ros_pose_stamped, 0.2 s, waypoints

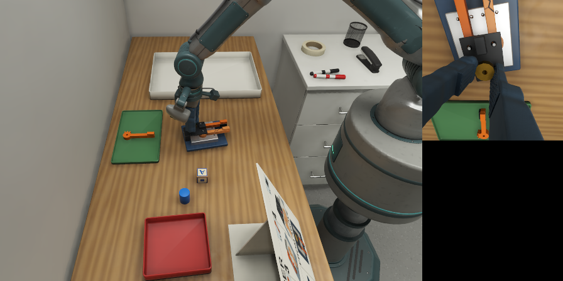R 616 179 66, 1 1 -100, -21 98 0, 23. Base. Camera 282 788 736, 27 -63 -73, -91 -42 3
pose: {position: {x: 0.6155, y: 0.1785, z: 0.0661}, orientation: {x: -0.106, y: 0.994, z: 0.002, w: 0.007}}
gripper: {position: 0.0229}
base: {forward: 0.0000, left: 0.0000, turn_left: 0.000}

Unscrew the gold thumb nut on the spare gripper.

pose: {position: {x: 0.6090, y: 0.1767, z: 0.0667}, orientation: {x: -0.376, y: 0.927, z: -0.001, w: 0.002}}
gripper: {position: 0.0140}
base: {forward: -0.0001, left: 0.0000, turn_left: 0.000}
